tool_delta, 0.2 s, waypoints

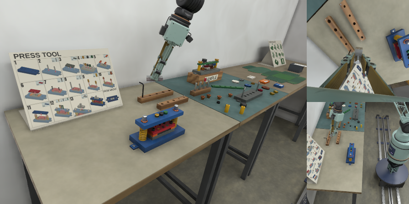R 39 269 893, -31 95 0, 5 2 -100, 27. Base. Camera 1292, 4 42 91, 99 -10 0

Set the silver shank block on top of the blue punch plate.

R504567499491500481490 B500500500
